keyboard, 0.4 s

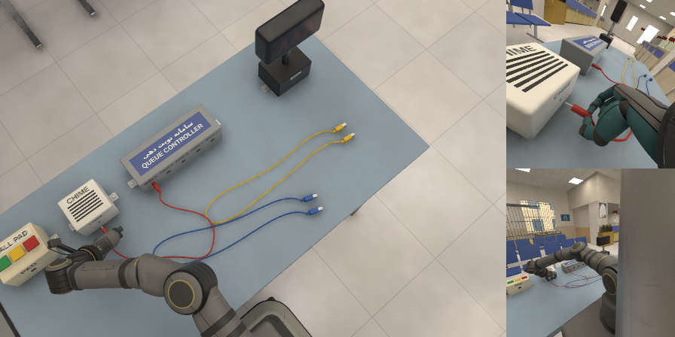R -381 1155 232, -20 94 27, 81 0 59, 0, tips 14 29 91, 16 45 92, 5 37 55. Base. Camera 1183, 0 94 35, 100 0 0

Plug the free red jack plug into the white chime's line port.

> a1 f1 w1 k1 l1
